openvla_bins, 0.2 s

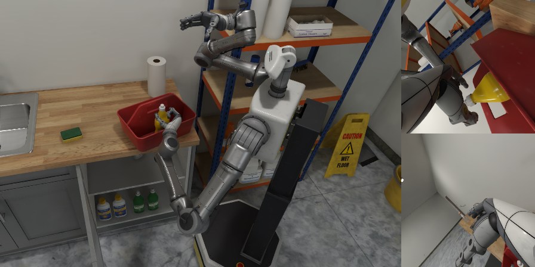R -22 -413 1189, -62 61 -49, -78 -51 36, 104, tips 9 -10 133, 25 112 135, 7 113 135, -11 113 131. L -178 -102 1489, -61 -62 49, -79 42 -44, 43, tips 12 -10 134, 16 -92 135, 6 -47 80, -11 -43 71. Camera 1541, 9 -73 -68

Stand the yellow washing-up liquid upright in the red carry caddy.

128 128 128 128 128 128 255 128 128 128 128 128 128 128 128 128 128 128 128 141 131 111 128 128 128 113 128 129 127 128 127 128 129 128 128 128 128 128
